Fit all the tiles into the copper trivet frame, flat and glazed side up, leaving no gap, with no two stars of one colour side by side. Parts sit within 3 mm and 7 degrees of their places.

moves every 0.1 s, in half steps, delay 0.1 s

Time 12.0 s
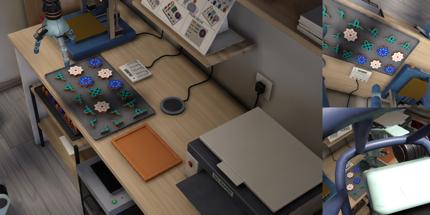C543 R416768611500600500453500588142t500418647i571541647m429541647e338669594

hold
B501499500
B502496501
B505491502
B507486503
B510482504
B512479504
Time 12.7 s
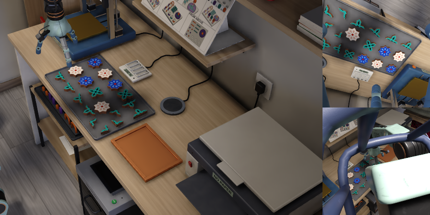C543 R419768609500600500452500588142t500418647i571541647m429541647e343669591

B514475505
B515472506
B516470507
B518468507
B519465507
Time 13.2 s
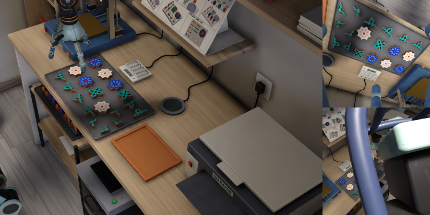C543 R433768602500600500450500587142t500418647i571541647m429541647e358669582

B520464508
B521463508
B520463508
B520463508
B520463508
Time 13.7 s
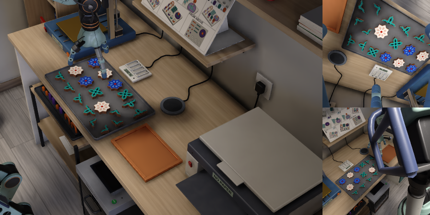C543 R452768594500600500447500585142t500418647i571541647m429541647e377669571

B519465507
B519466507
B517469507
B515472506
B514475505
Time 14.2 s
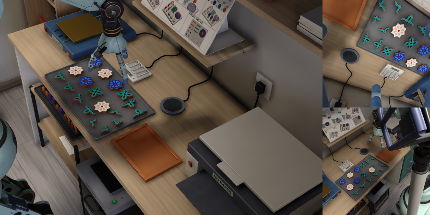C543 R469768586500600500445500584142t500418647i571541647m429541647e395669562

B512479505
B510482504
B508486503
B505490502
B503494501
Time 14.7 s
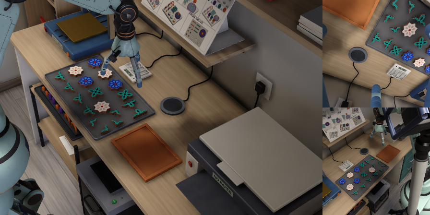C543 R479768582500600500444500583142t500418647i571541647m429541647e404669558

hold
hold
hold
R491506508500494500500t500511500i491495500m509495500
R482516516500488500500t500512500i490494500m510494500
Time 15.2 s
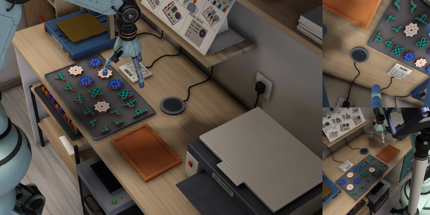C543 R480768582500600500443500582142t500419647i570541647m430541647e404669558

R468526529500478500500t500511500i491495500m509495500
R455534542500470500500t500507499i491495499m509495499
R448540548500464500500t500506500i491495500m509495500
R444542551500462500500t500505500i491495500m509495500
R442544552500460500500t500506500i490494500m510494500
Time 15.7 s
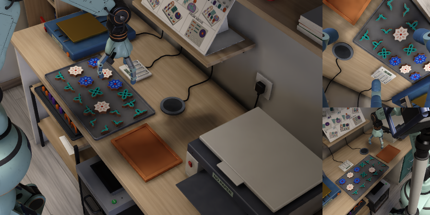C543 R469777592500600500424500565111t500435647i554531647m446531647e401669561

R444544553500462500500t500507500i490494500m510494500
R444546553501462502500t500508500i490494500m510494500
R442546552501462502500t500508500i490494500m510494500
R442544552501460502500t500508500i490494500m510494500
R444544553501460502500t500508500i489494500m511494500
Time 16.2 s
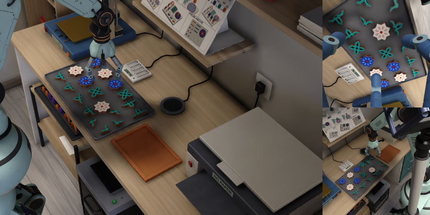C543 R453789606500600499406500533081t500446647i539523647m461523647e400670568

R444544553502462499500t500508500i489494500m511494500
R442546552502462499500t500511500i489494500m511494500
R442544552501462502500t500512500i489494500m511494500
R442544552501462502500t500512500i495497500m505497500
R444544551501462502500t500513500i495497500m505497500
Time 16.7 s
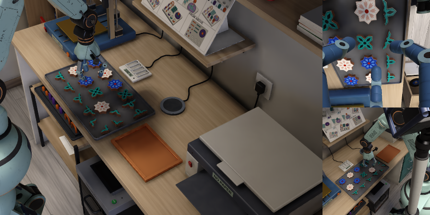C543 R437802621500600499400500497046t500462647i524514647m476514647e400674578

R444544551501460502500t500513500
R445544552500460500500t500505498i490494496m510494496
R445544552502462499500t500504500i499499500m501499500
R446542550503464501500t500502500
R452536544501468502500
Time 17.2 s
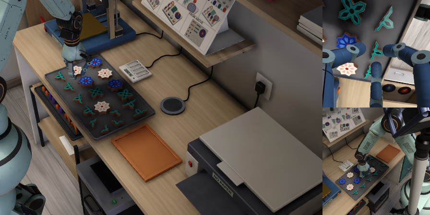C543 R421814635501600499408500461028t500475646i517510646m482510646e399681591

R464528534501476502500i502501500m498501500
R476518522501484502500
R489508509
R497502502502498499500
R500500500
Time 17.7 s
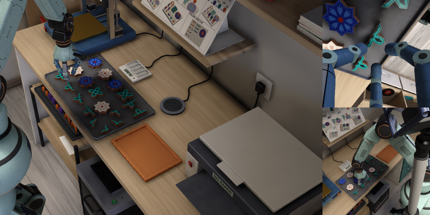C543 R414819641500600499416500446031t500476646i520512646m480512646e397684596

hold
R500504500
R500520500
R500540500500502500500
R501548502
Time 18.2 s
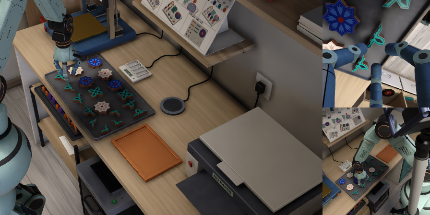C543 R414822641500600500416500446031t500476646i520512646m480512646e398687599

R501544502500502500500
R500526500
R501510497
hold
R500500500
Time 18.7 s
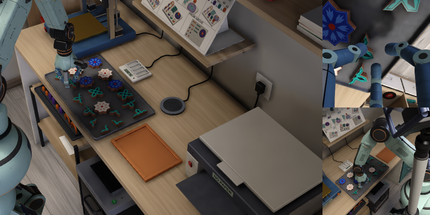C543 R414830641500600500415500447031t500476646i520512646m480512646e400691602

R500498504t500505500i496498500m504498500
R499494517
R498492532t500505500i496498500m504498500
R500498538t500502499i497498499m503498499
R499504536t500509496i489493494m511493494
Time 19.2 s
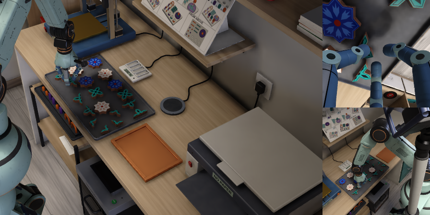C543 R414829646500600500415500447022t500482646i517510646m483510646e399692604

R499504522t500503499i496498499m504498499
Rt500507497i491495496m509495496
Rt500495502i505503503m495503503
Rt500496502i505503503m495503503
R500502500t500495503
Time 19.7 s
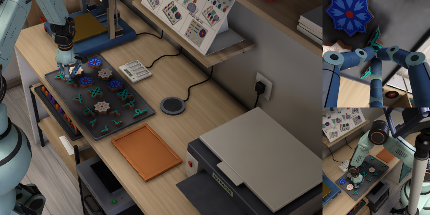C543 R414830649500600500415500447010t500486645i511506644m489506644e399693606

R500514500
R500526500501500502500
R500524500
R500512500
hold
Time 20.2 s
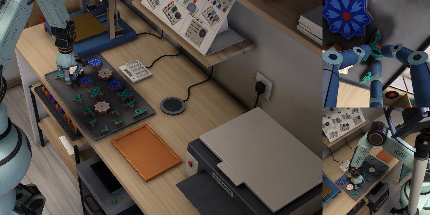C543 R414834650499600500415500447019t500482647i515508646m485508646e400696608

hold
Rt500505500i496498500m504498500
hold
Rt500506500i496497500m504498500
Rt500501500i499500500
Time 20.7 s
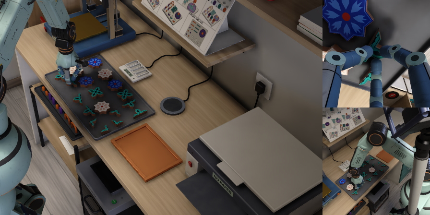C543 R414834650500600500415500447013t500486647i512507647m488507647e400696608

Rt500504498i495497498m504497498
Rt500506496i492495495m507495495
hold
R500498500
R500490500
R500474500
R500466500
R500476500
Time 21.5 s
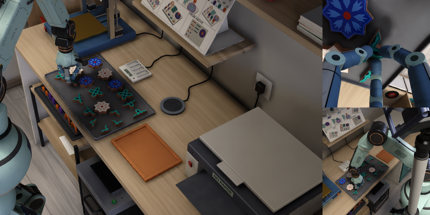C543 R414830650500600500415500447013t500485647i512507647m487507647e399693605

R500492500
hold
hold
R512492485500506500500
R527484467500514500500
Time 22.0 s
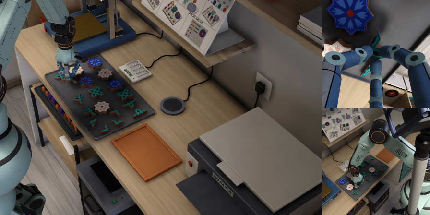C543 R415828648500600500414500448013t500485647i512507647m487507647e399692604

R545484444500522500500
R561486423500528500500
R573490408500534500500
R580492402497538499500
R580496402497538499500
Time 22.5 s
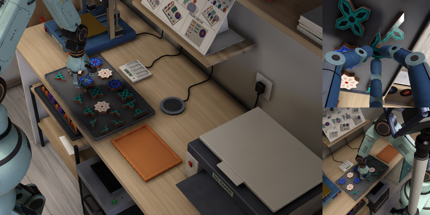C543 R432824628499600500403500474013t500485647i512507647m487507647e408686591

R580496402499536498500
R579498400499538498500
R582498401497538499500
R580500402497538499500
R582500401497538499500
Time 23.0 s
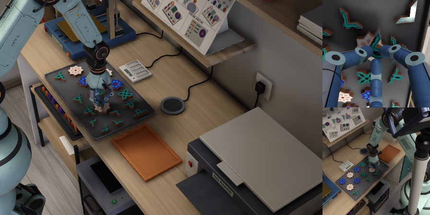C543 R454824601499600500400499510013t500485647i512507647m487507647e419685577

R584500399499538498500
R582500401499538498500
R582502401497538499500
R580502402497536499500
R582502401499536498500
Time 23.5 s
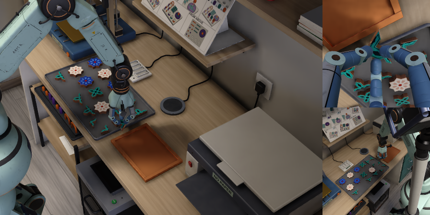C543 R477824574499600500410499544013t500485647i512507647m487507647e430689563

R582502401499538498500
R581504399497538499500
R582506401497538499500
R576510409499536498500
R567512417499532498500
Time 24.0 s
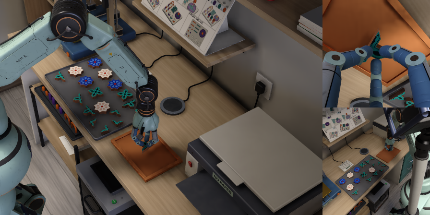C543 R499825547499600500431499572013t500485647i512507647m487507647e441698548

R552514435499524498500
R535514458499516498500
R516510481
hold
hold
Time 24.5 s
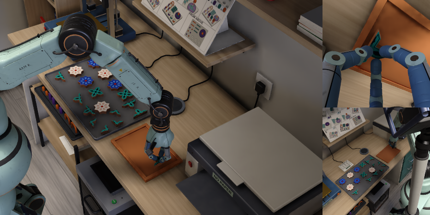C543 R508828537500600500441500581013t500485647i512507647m487507647e446705543

hold
R502510499
R502518499
R501518497
R501514497
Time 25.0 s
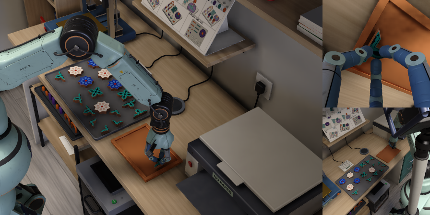C543 R508831537500600500441500581013t500485647i512507647m487507647e447707543

R502508496
R505504497
R503504498
R501506497
hold
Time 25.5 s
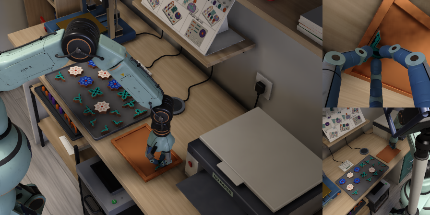C543 R509833536500600500441500581013t500485647i512507647m487507647e448708542

hold
hold
Rt500506498i494496497m507497497
R500498500t500502499i498499498m502499498
Rt500497499i502502499m498502499
R500496500t500495500i504502500m496502500
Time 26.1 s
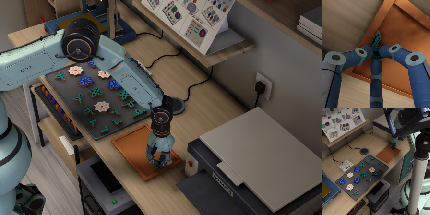C543 R509833536500600500441500581014t500485646i513507646m487507646e448708542

R500490500t500495500i505503500m495503501
R498484504500502500500t500498501i502501501m498501501
R490480518500506500500
R478478537500514500500t500501500
R461480566500524500500
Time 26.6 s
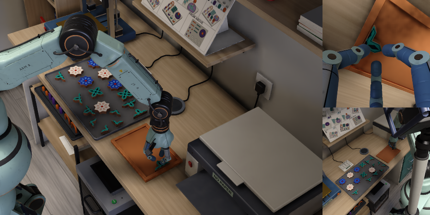C543 R506828540500600500446500584022t500481647i516509647m484509647e445704544

R446484592500534500500
R435490605500540500500
R431496613500544500500
R428498617501544502500
R427500618501544502500
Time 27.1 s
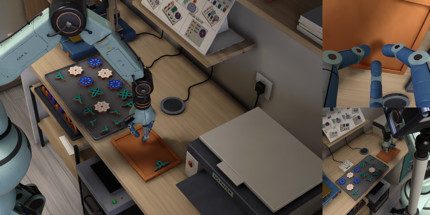C543 R488826568500600499480501598021t500482647i516509647m484509647e436694560

R429502618501544502500
R432502614501544502500
R434506611503542501500
R439510600503538501500
R454516575501530502500
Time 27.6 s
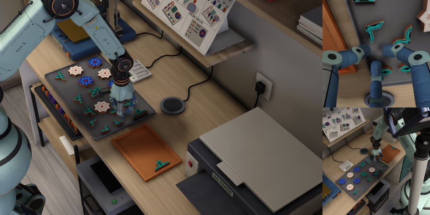C543 R469827598500600500519500598021t500482647i516509647m484509647e427692576

R469520549501520502500
R487514524
R497504507
hold
hold
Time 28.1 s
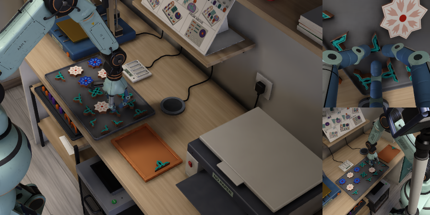C543 R465830605500600500528500596021t500482647i516509647m484509647e427693580

hold
hold
R500512500
R501526502
R501530502
R500524500
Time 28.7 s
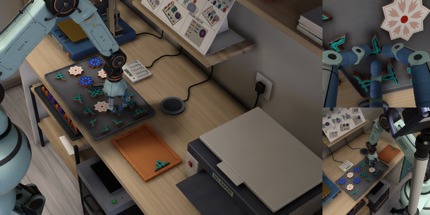C543 R465834605499600500528500596021t500482647i516509647m484509647e429697582

R500512500
hold
R500502500
Rt500505500i495497500m504497500
hold
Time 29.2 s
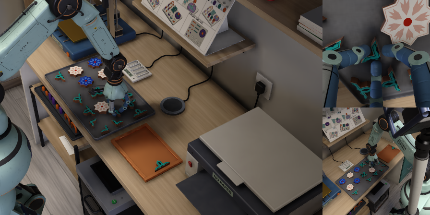C543 R465836605499600500528500596021t500482647i516509647m484509647e429698582

Rt500505500i495497500m505497500
Rt500505500i494497499m505498500
Rt500502499i496498498m503499499
Rt500504497i494496496m505497496
R500500500
